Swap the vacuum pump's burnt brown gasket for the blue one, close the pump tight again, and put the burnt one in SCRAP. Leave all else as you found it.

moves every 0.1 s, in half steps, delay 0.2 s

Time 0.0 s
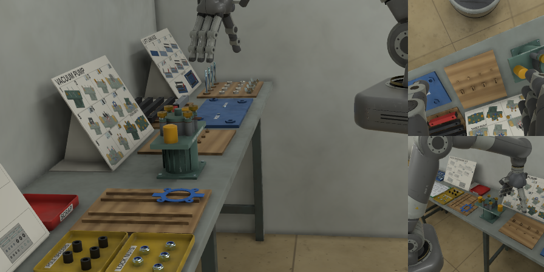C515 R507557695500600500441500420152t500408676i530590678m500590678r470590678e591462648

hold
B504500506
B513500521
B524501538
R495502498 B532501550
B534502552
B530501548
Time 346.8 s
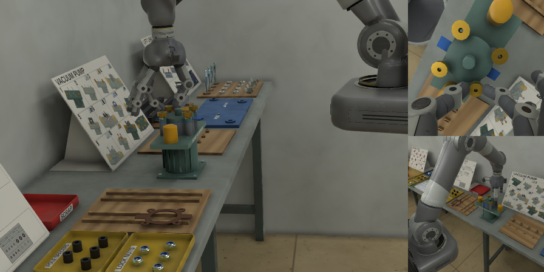C515 R470585653500600500402500478019t500478676i530597675m500520678r470597675e557469649

R501498502502602499500
R501498502502604499500
R501500502501606502500
R501498502501606502500
R503498501500604500500
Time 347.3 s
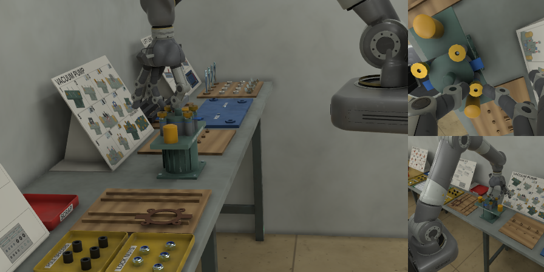C515 R470585654501600500429500570019t500477676i530595676m500520678r470595676e556468642

R503500501500604500500
R503500501500606500500
R502500499500606500500
R502500499500606500500e498502483
R502498499500606500500
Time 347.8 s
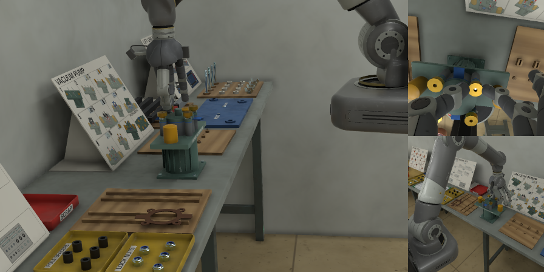C515 R470585654500600500523500597019t500477676i530595676m500519678r470595677e555468635

R502498499500606500500
R500500500500606500500
R500500500500606500500
R501500506502606499500
R501500506502582499500
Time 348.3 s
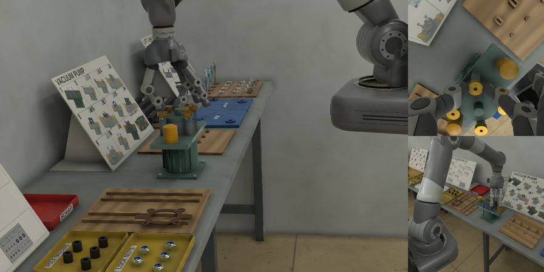C515 R471585653500600500595500531019t500477676i530595676m500519678r470595677e554469629

R501500502500538500500
hold
hold
Rt500508498m500489496
Rt500503499m500496499
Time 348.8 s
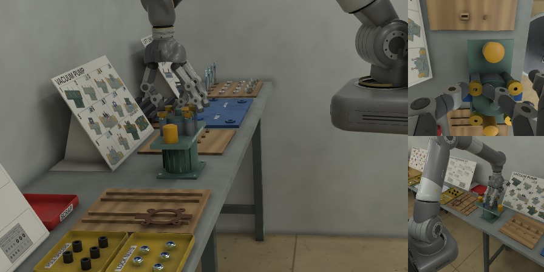C515 R471585653500600500596500474019t500476676i530595676m500519678r470595677e553470624

Rt500499500m500501500
Rt500498500m500502500
Rt500497500m500503500
Rt500496500m500504500
Rt500496500i500515492m500505500r500514492
Ri500517491r500517491
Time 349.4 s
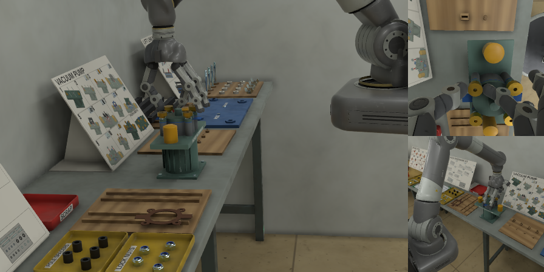C515 R471585653500600500596500474025t500474676i530595676m500522678r470595677e553470624

Rt500500499i500520487r500517490
Rt500501500i500515489r500515489
R500496500i500513490r500510492
R501478497r500510492
R500460491500496500500t500496500i500505496m500504500r500506495
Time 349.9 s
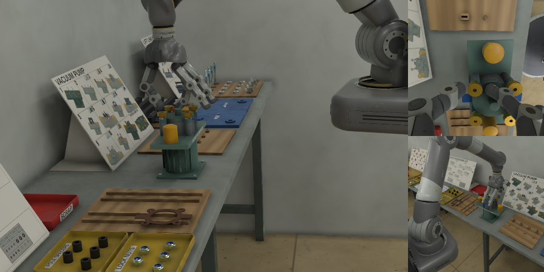C515 R471585653500600500596500474032t500471676i530615664m500527678r470614666e553470624

R500464460500484500500t500488500m500512500r500504497
R503480425500470500500t500480500m500520500
R505494400502460499500t500474500m500525500r500501499
R502500390501454497500t500478500m500521500
R501510388499452498500
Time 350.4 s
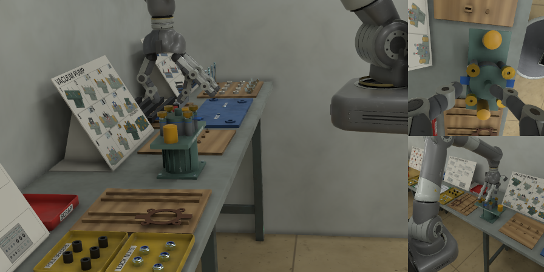C515 R471578644500600500599500486051t500462676i530624657m500537679r470624657e557467622

R502520390499450498500
R502532394500448500500
R500542395500448500500
R497550399499448498500
R496554402500448500500
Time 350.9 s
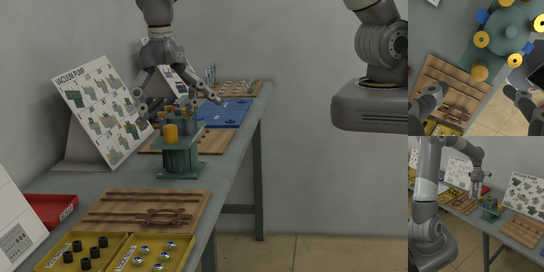C515 R472582614501600501594499533093t500441676i530624657m500557679r470624657e558467614

R496554402498448501500
R498554401498448501500
R497554403498448501500
R497554403498448501500
R497554403498448501500e467540469
